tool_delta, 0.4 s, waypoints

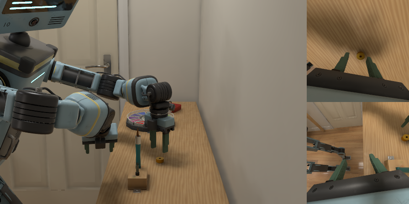R -182 523 1351, -11 77 63, 98 -1 18, 68. L 21 565 1480, 1 100 2, 68 1 -73, 52. Base. Camera 621, 0 26 97, 100 0 0

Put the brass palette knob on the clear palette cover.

R500500500 L493510506499497497500 B500500500
